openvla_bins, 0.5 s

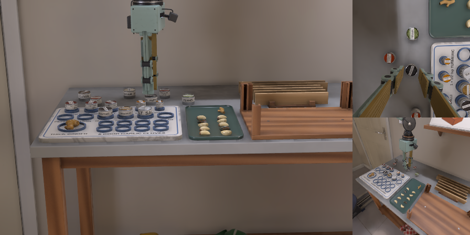R -80 -102 1742, 1 96 29, -15 29 -95, 46. Camera 472, -1 -96 -29

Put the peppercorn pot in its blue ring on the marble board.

130 146 132 128 128 128 67
